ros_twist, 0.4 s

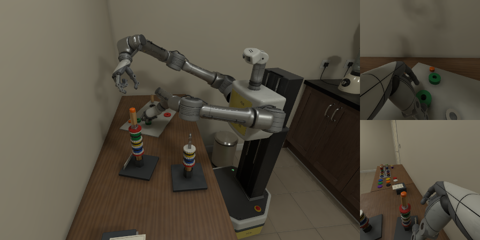R 725 1 382, -34 37 -87, 74 67 0, 34, tips 14 16 125, 16 86 127, 7 47 80, -11 44 71. L 643 -271 50, 15 -48 -87, -96 -29 0, 31, tips 14 -18 124, 16 -83 125, 7 -47 80, -11 -44 71. Base. Camera 691 834 710, -21 -83 -52, -97 23 2

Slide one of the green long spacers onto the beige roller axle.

right_twist: {linear: {x: 0.000, y: 0.000, z: 0.000}, angular: {x: 0.00, y: 0.00, z: 0.00}}
right_gripper: {position: 0.034}
right_thumb: {thumb_x: 0.000, thumb_y: 0.000, thumb_z: 0.000}
right_index: {index_x: 0.000, index_y: 0.000, index_z: 0.000}
right_middle: {middle_x: 0.000, middle_y: 0.000, middle_z: 0.000}
right_ring: {ring_x: 0.000, ring_y: 0.000, ring_z: 0.000}
left_twist: {linear: {x: 0.008, y: -0.026, z: -0.049}, angular: {x: 0.00, y: 0.00, z: 0.00}}
left_gripper: {position: 0.031}
left_thumb: {thumb_x: 0.000, thumb_y: 0.000, thumb_z: 0.000}
left_index: {index_x: 0.000, index_y: 0.000, index_z: 0.000}
left_middle: {middle_x: 0.000, middle_y: 0.000, middle_z: 0.000}
left_ring: {ring_x: 0.000, ring_y: 0.000, ring_z: 0.000}
cmd_vel: {linear: {x: 0.000, y: 0.000}, angular: {z: 0.000}}
